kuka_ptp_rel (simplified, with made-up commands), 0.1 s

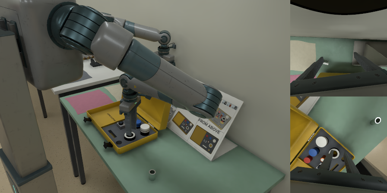R joints 50 37 -98 134 -135 91 -13, 321 -135 93, 0 0 -100, -92 -39 0, 43. L joints 78 8 -95 58 83 -78 52, 722 29 176, 0 0 -100, 0 -100 0, 128. Torso joints 912. Base. Camera -258 -808 743, 62 63 -47, 71 -70 1

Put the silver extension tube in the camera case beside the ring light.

R: PTP_REL {A1 0.41, A2 1.95, A3 -1.21, A4 0.94, A5 -0.82, A6 -1.30, A7 -3.93}
R: GRIP(46.3)
